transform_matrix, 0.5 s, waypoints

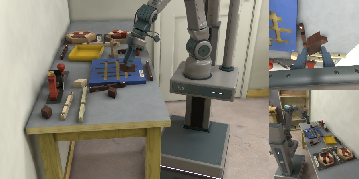R 507 -244 138, 30 -32 -90, 75 67 1, 34. Base. Camera 1702 239 648, -84 -31 -45, -34 94 -2
matrix: -0.595 0.745 0.301 0.507 0.672 0.667 -0.322 -0.244 -0.441 0.011 -0.898 0.138; gripper: 0.034
base: 0.000 0.000 0.000

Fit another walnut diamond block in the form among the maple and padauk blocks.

matrix: -0.542 0.796 0.270 0.335 0.717 0.605 -0.347 -0.351 -0.440 0.005 -0.898 0.155; gripper: 0.031
